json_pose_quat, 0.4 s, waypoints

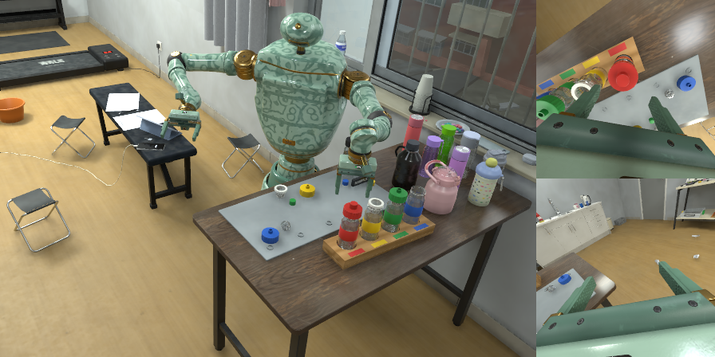R 558 -311 976, 92 25 -30, 26 -97 -1, 110. L 650 377 987, 1 0 -100, 27 -96 1, 85. Base. Camera 1961 555 1840, -79 -28 -54, -37 93 6
{"right": {"position": [0.558, -0.311, 0.976], "rotation": [0.082, -0.798, -0.103, -0.588], "gripper": 0.110}, "left": {"position": [0.650, 0.377, 0.987], "rotation": [0.002, 0.991, 0.135, 0.004], "gripper": 0.085}, "base": [0.000, 0.000, 0.000]}

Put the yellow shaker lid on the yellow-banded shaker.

{"left": {"position": [0.580, 0.323, 0.959], "rotation": [0.002, 0.991, 0.135, 0.002]}}
